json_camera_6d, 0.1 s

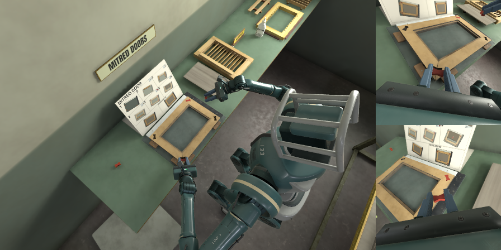R 111 -160 1232, -80 32 50, -8 -90 44, 27. L -25 184 1111, -11 -47 88, 99 -11 6, 27. Base. Camera 1131, 1 -44 -90
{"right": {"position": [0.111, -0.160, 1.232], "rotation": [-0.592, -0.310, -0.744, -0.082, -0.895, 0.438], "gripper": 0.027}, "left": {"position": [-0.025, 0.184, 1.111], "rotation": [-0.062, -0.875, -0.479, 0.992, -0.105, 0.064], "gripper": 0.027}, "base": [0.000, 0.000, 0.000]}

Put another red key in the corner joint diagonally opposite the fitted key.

{"right": {"position": [0.110, -0.160, 1.232], "rotation": [-0.592, -0.310, -0.744, -0.082, -0.895, 0.438], "gripper": 0.000}, "left": {"position": [-0.027, 0.173, 1.124], "rotation": [-0.062, -0.876, -0.479, 0.992, -0.106, 0.065], "gripper": 0.000}, "base": [0.000, 0.000, 0.000]}
